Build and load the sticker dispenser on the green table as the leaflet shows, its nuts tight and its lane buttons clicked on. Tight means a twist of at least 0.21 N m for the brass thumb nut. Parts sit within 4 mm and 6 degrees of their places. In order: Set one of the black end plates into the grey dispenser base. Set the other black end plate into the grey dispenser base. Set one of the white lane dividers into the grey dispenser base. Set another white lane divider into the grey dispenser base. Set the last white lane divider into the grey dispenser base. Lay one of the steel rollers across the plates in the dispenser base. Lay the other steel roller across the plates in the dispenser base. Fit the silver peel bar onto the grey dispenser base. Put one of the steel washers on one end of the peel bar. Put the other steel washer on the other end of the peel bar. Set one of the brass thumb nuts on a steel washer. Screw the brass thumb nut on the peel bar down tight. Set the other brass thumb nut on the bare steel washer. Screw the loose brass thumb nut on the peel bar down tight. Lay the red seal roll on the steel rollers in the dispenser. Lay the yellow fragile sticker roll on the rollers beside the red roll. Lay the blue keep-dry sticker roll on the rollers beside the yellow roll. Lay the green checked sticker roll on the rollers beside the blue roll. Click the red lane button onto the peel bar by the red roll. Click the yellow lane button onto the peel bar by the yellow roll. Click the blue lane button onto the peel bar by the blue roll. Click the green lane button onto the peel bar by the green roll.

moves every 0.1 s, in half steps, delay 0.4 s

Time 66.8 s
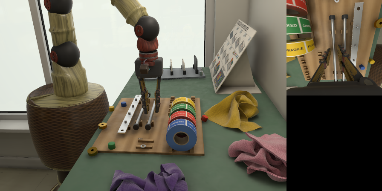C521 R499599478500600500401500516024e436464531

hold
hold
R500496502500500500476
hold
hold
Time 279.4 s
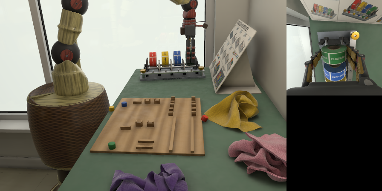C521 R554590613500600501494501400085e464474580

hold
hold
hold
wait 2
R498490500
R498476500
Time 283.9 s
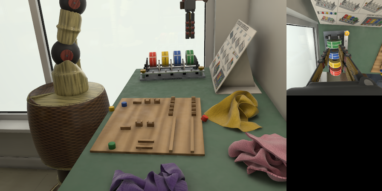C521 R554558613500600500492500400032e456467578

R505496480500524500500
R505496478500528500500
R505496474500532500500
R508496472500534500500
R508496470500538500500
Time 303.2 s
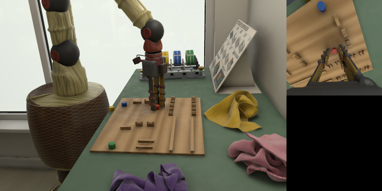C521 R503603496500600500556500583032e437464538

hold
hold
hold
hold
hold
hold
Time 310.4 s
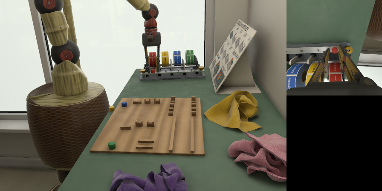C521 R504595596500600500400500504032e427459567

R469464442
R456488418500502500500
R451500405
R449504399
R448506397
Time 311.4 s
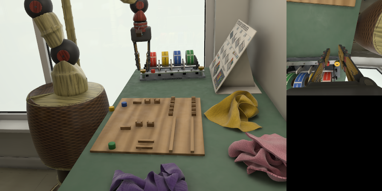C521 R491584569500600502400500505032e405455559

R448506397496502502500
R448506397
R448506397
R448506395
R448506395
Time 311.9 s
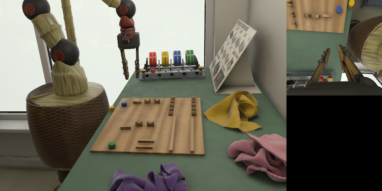C521 R478586543501600502400501505032e394456561

R451510403
R458520418
R469528442
R484532469
R495524488
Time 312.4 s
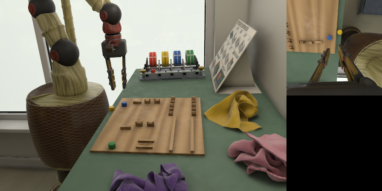C521 R463588514501600501400501506032e398456563

R498512496
hold
hold
hold
hold
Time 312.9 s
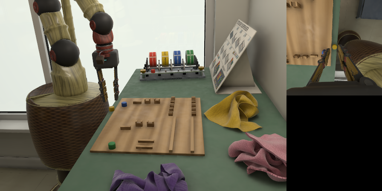C521 R458595504500600501400500506032e403456559

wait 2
R498504502
R496514502
R496528502
R496536500500502498500
R498534500
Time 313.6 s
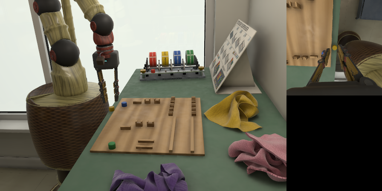C521 R458595504500600500400500506032e403456559

R498522500
R498508500
hold
hold
R498498502500500500468
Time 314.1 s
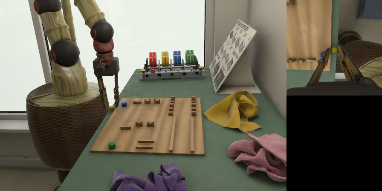C521 R458603504500600500400500507032e407458555

hold
hold
R498498500
hold
hold
hold
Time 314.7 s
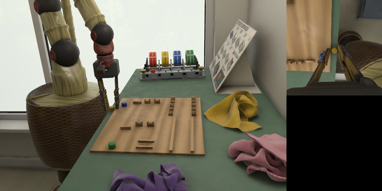C521 R458604504501600500400501507032e408458554

hold
hold
hold
R498490500
R498476500
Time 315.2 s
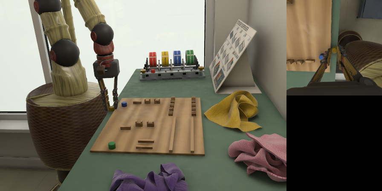C521 R458604504501600500400501507020e408458554

R502452506
R511428519
R526426541
R544444569
R559468587
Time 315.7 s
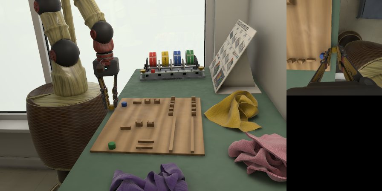C521 R458600504501600500400501507020e405457557

R565480596
R565486598504498500500
R565486598
R567486598
R567486598
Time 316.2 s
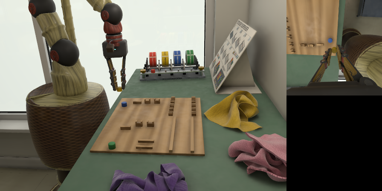C521 R470587522500600498400500507020e397455562

R565486598
R565486598
R565484598
R567484598
R567486598
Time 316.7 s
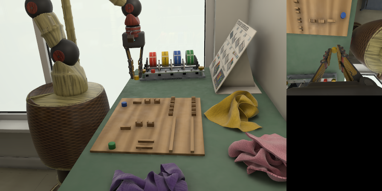C521 R486584544499600499400499506020e401455559

R567486596502498498500
R565486596
R565484598
R561492591
R552502577
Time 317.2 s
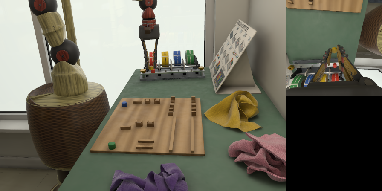C521 R505581572500600499400500506020e417455561

R537516554
R518524529
R505524510
hold
R498500500
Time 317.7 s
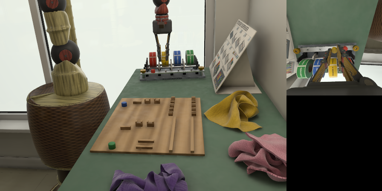C521 R519580592499600499400500505020e430458566

hold
hold
hold
hold
hold
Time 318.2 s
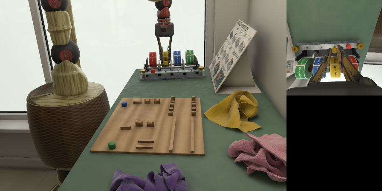C521 R520584594500600500400500505020e434459568

hold
hold
hold
R498496496
hold
hold
hold
R496498500
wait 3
R498510498
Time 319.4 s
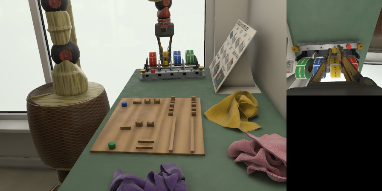C521 R520584594500600500400500505020e434459568

R496526500
R496534500
R496530500
R496524500
R496520498
R496510498
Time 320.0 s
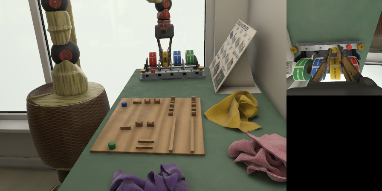C521 R520588594500600500400500505020e437461569

hold
hold
R498504498
R498510498
R498516498
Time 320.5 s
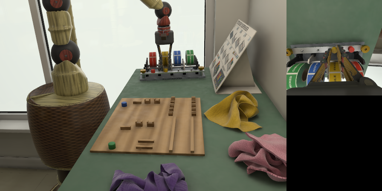C521 R520594594500600500400500505020e438462570

R498522498
hold
hold
hold
R496510498
R496500498
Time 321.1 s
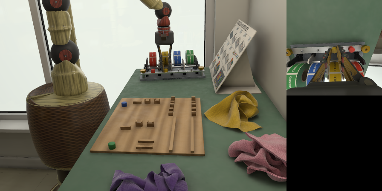C521 R520594595501600500400501505020e439462570

R496494498
R496490498
hold
hold
hold
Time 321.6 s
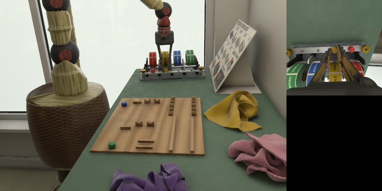C521 R520594595500600500400500506020e439462570

R496490498500500500512
hold
hold
hold
hold
hold
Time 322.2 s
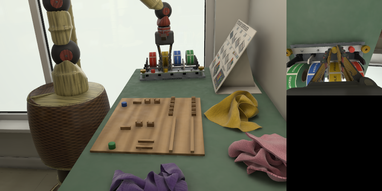C521 R520594595501600500400501506020e438462570

hold
hold
R500492500
R498476498
R491462487
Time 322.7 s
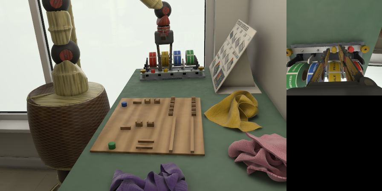C521 R520593594501600500400501506032e438461569

R480456471
R467464446
R454480419
R443496403
R439502399
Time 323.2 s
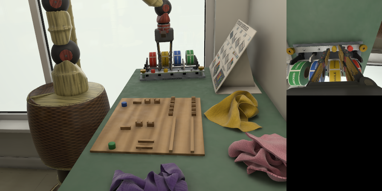C521 R519590594500600500400500505032e436460569

R441502399
R441502399
R439502399
R440502397
R440502397
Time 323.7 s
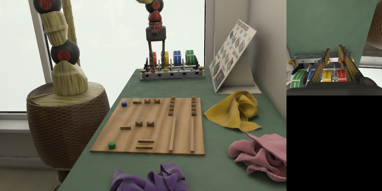C521 R508586574501600501400501506032e422456561

R440504397
R440504397
R440502397498502502500
R442500397
R442502397
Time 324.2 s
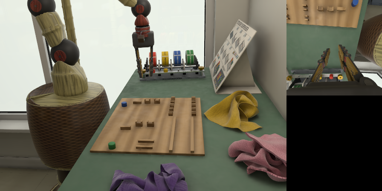C521 R492587545501600501400501506032e407455558

R445508405
R450518417
R465526442
R482530469
R493524488
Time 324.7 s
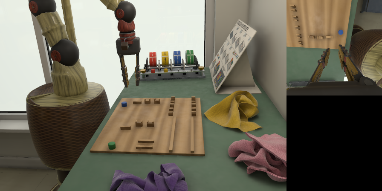C521 R477588519501600502400501506032e404455558

hold
R498500500
hold
hold
hold
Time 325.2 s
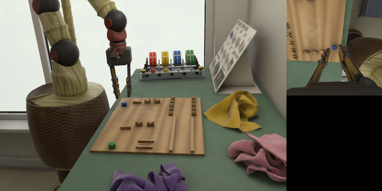C521 R471594508500600501400500506032e408456555

hold
R500498500
hold
hold
R498498500
hold
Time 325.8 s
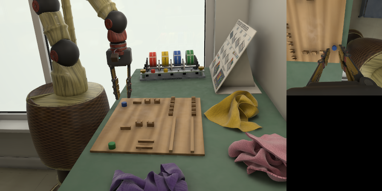C521 R471594508500600500400500506032e408456555

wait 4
R498506502
R496514502
R496528502
R496536502
R496534502
R498520500
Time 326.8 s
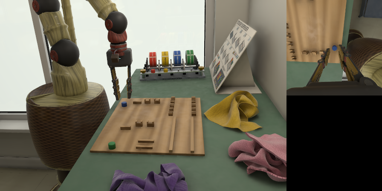C521 R471596509500600500400500506032e409456555

R498508500
hold
hold
hold
R498498500500500500468
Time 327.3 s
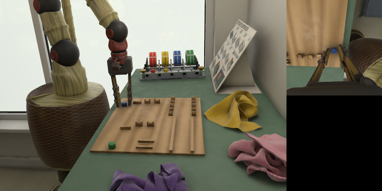C521 R471603509500600500400500506032e413458551

hold
hold
hold
hold
hold
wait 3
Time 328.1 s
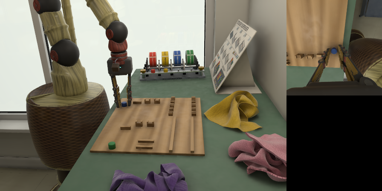C521 R471604509500600500400500506023e413458551

hold
R500490502
R500478502
R507462512
R522450531
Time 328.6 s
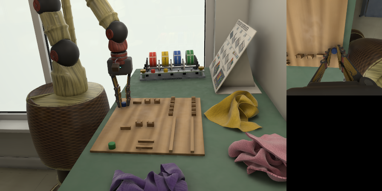C521 R471604509500600500400500506020e413458551

R539450552
R554464573
R566478584
R569482588
R567484588
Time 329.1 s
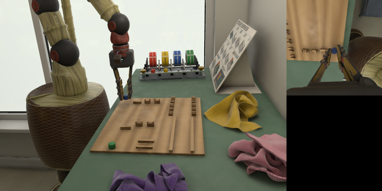C521 R475594515500600499400500507020e408456556

R565482590
R567482590
R569482588
R567482588502498498500
R567482588
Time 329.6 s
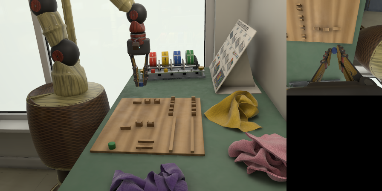C521 R491590535499600499400499506020e411456556

R567482588
R567482588
R567482588
R567482586
R567482586
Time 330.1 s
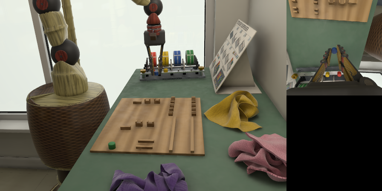C521 R508586558500600499400500506020e421456558

R567482588
R562490579
R550502567
R534514544
R517524523
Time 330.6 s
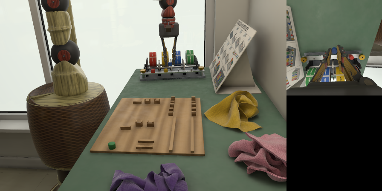C521 R528582583500600499400500506020e438460566

R506522506
hold
hold
hold
hold
